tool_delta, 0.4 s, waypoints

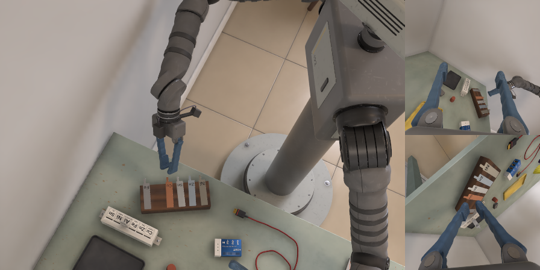R -14 1409 465, 2 78 -63, 67 -48 -57, 17. L 122 1185 90, -94 7 34, 29 -40 87, 124. Camera 2315, 6 93 37, 100 -6 0

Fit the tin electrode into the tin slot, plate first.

R535492515492514407500
